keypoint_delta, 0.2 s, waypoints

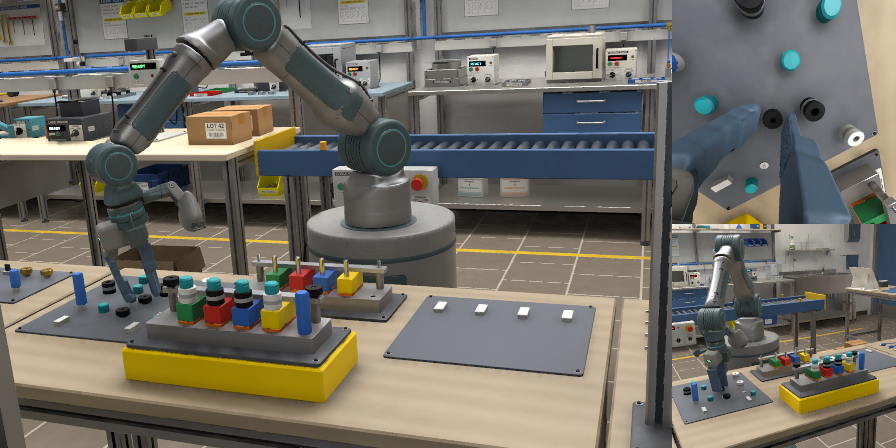R -378 472 1419, 15 99 7, 90 -16 41, 31. Base. Camera 496, -2 25 97, 100 6 0

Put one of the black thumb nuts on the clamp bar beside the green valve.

R499509500500501500500501500 B500500500
